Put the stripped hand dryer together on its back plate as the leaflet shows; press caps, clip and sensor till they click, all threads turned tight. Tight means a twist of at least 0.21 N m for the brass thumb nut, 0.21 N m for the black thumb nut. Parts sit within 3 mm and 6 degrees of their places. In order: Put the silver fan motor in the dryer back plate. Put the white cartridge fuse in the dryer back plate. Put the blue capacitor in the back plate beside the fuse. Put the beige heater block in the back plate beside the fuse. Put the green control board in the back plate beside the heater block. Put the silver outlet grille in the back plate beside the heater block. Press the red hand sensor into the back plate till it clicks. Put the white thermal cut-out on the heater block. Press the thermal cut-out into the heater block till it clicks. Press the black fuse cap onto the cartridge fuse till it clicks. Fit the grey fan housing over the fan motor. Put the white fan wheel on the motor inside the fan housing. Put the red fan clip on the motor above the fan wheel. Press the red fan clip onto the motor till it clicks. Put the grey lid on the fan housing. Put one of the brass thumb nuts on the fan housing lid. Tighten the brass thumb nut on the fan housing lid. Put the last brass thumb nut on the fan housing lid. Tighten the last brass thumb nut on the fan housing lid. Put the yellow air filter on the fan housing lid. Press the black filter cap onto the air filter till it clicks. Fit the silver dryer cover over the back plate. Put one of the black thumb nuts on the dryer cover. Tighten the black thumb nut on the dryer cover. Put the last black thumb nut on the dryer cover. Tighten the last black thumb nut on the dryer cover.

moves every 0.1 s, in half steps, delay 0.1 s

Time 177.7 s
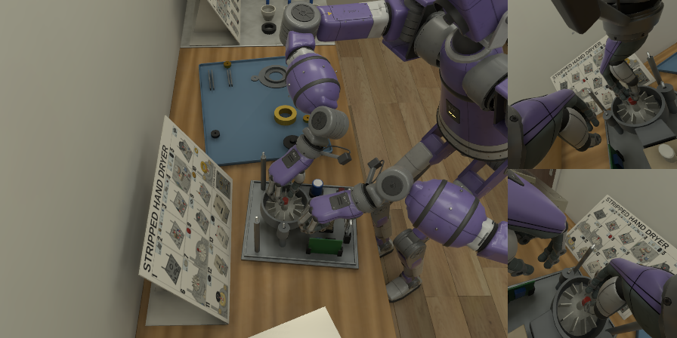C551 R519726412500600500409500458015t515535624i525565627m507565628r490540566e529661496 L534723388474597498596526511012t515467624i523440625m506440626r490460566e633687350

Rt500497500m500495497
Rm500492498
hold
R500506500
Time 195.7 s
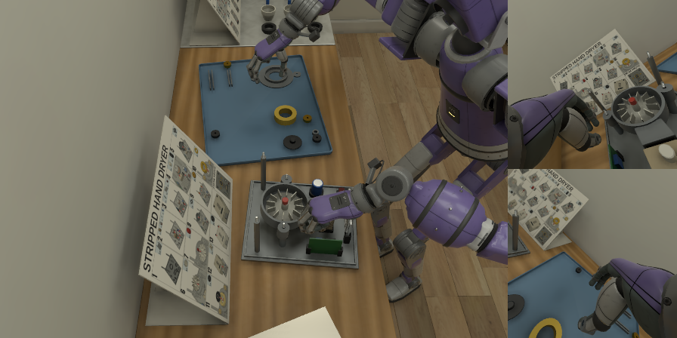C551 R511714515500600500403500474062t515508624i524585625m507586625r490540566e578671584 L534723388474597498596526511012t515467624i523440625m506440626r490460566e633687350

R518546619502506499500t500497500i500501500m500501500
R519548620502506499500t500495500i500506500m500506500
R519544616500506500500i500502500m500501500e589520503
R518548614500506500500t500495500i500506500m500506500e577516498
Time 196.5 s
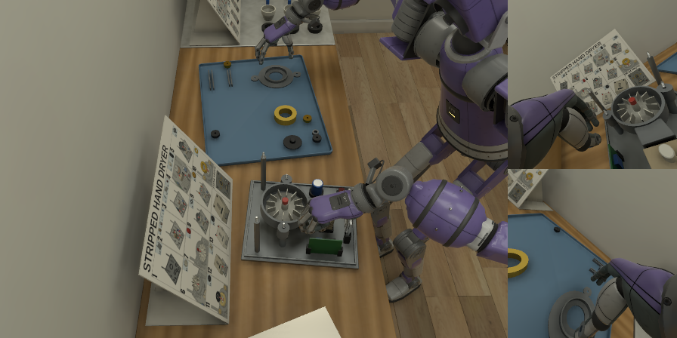C551 R518733560500600500402500481091t515494624i524600626m506600625r490540566e613680587 L534723388474597498596526511012t515467624i523440625m506440626r490460566e633687350

hold
hold
hold
hold
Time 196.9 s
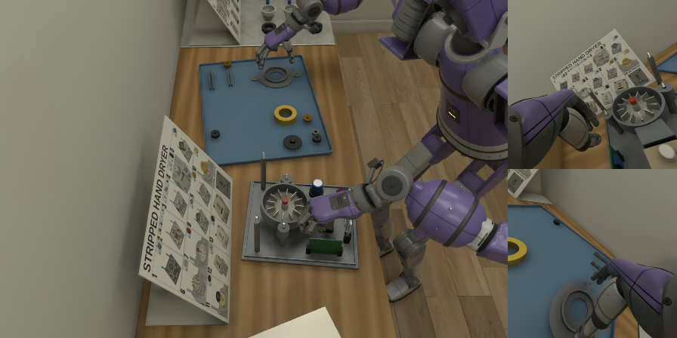C551 R518739561500600500402500482094t515493624i524601626m506601625r490540566e613681587 L534723388474597498596526511012t515467624i523440625m506440626r490460566e633687350

R500516500
R501532502
R501540502
R501538502e499512498
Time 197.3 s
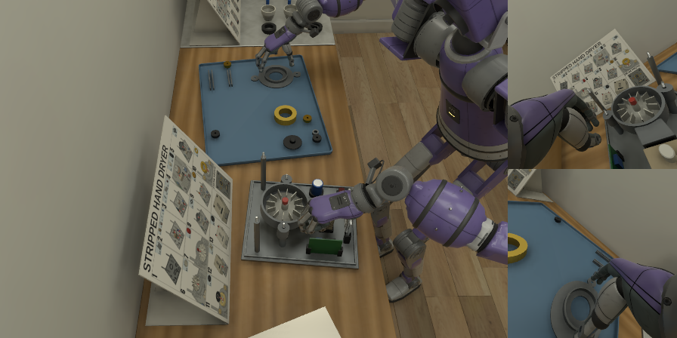C551 R518743561500600500402500482094t515493624i524601626m506601625r490540566e612681587 L534723388474597498596526511012t515467624i523440625m506440626r490460566e633687350

R502536499e498518497
R500530500e499512498
R500520500e500504500
hold
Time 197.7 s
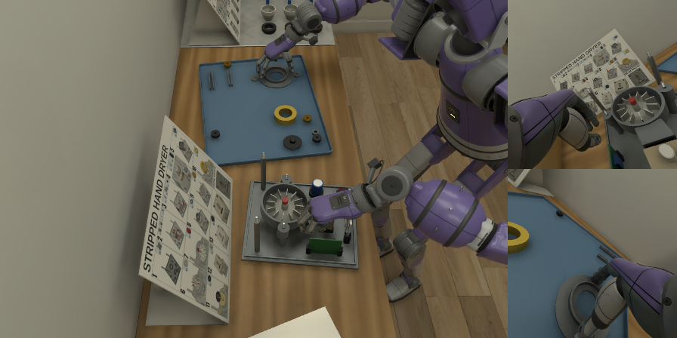C551 R518750561500600500402500482094t515493624i524601626m506601625r490540566e611683587 L534723388474597498596526511012t515467624i523440625m506440626r490460566e633687350

hold
R500500500500500500500t500504500i500498500m500497500
Rt500509500i500492500m500491500
Rt500511500i500489500m500488500
Rt500505500i500491499m500495500
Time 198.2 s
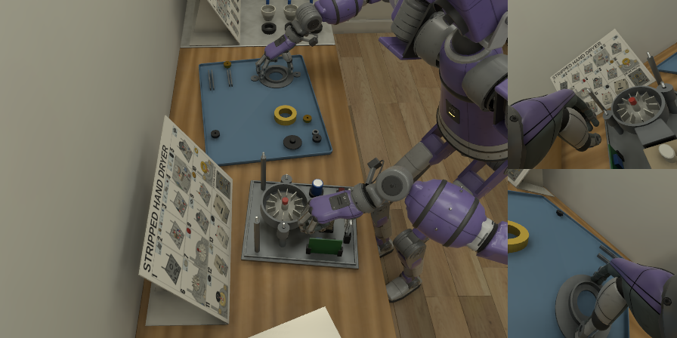C551 R518750561500600500402500482086t515497624i524598626m506598625r490540566e611683587 L534723388474597498596526511012t515467624i523440625m506440626r490460566e633687350

Rt500499500i500497499m500495500
Rt500510501i500499501
Rt501521500i499495501m500493500r500500497
Rt501529499i499491501m500490499
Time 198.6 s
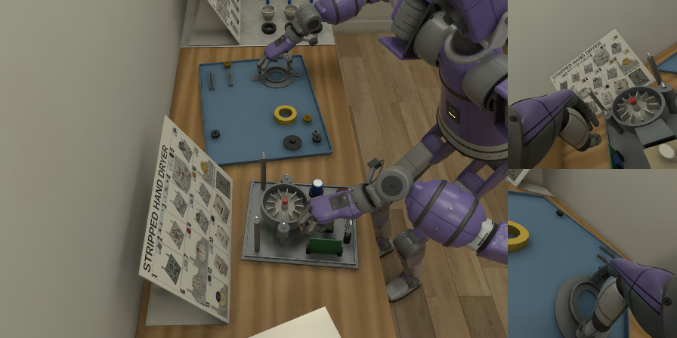C551 R518750561500600500402500482077t515499624i524591625m506591625r490540566e611683587 L534723388474597498596526511012t515467624i523440625m506440626r490460566e633687350

Rt501526499i499489500m500488499r500500497
Ri499488501m500487499r500500497
hold
Rr500500497
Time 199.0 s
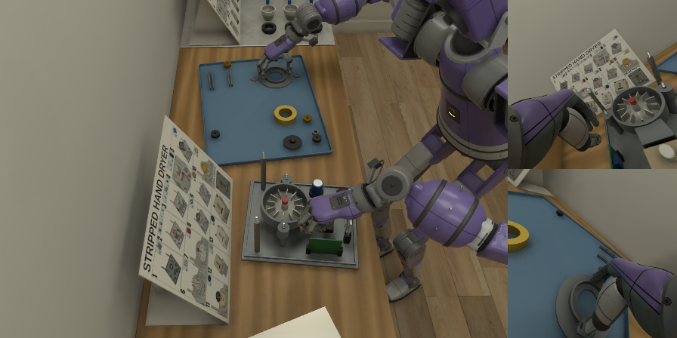C551 R518750561500600500402500482074t515503625i524592626m506592625r490540562e611683587 L534723388474597498596526511012t515467624i523440625m506440626r490460566e633687350

hold
R500498500i499488500r500501497
R502476499
R501450490500498500500
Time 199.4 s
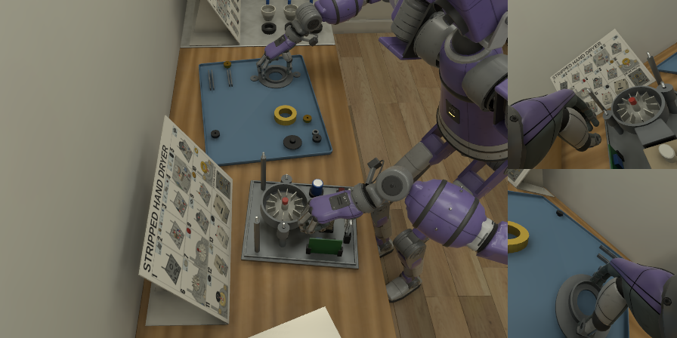C551 R518750561500600500402500482074t515503625i524592626m506592625r490541558e611683587 L534723388474597498596526511012t515467624i523440625m506440626r490460566e633687350

R499432458500488500500r500501499
R499428420500478500500e481490503
R498430392500472500500e464492504
R498434385500470500500r500501499e450490503
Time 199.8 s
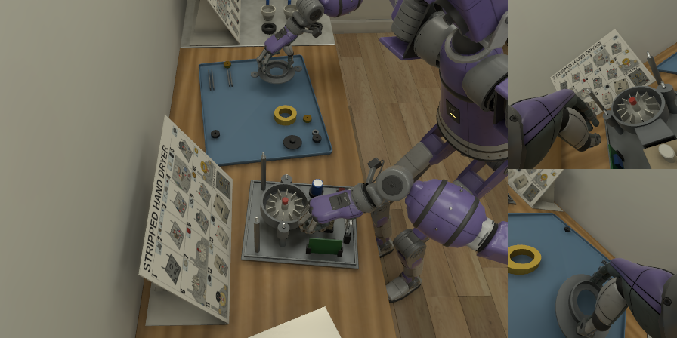C551 R519736551500600500404500472074t515503625i524592626m506592625r490542557e611680587 L534722388474597498596526511012t515467624i523440625m506440626r490460566e633687350

R501434379500468500500e434484501
R500434377500468500500e423484499
R500438377500468500500e410480493
R500438377499468498500e398474484
